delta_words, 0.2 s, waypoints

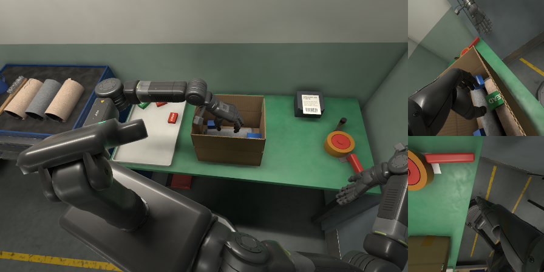R 365 793 303, -78 43 45, 27 88 -38, 27, tips 56 104 75, 26 141 100, 4 150 106, -18 145 98, -40 123 85. L 9 751 499, 0 100 0, -99 0 14, 50, tips 15 -10 124, 21 -75 125, 4 -74 126, -12 -74 122, -28 -72 109. Base. Camera 945, -10 84 53, 99 12 0

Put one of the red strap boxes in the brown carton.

R right 0 open 1i500503496m500503496r500500500l500499500 L left 6 up 59 away 5 tipaway 0 open 19t500506500i500488500m500487500r500487500l500484500 B500500500
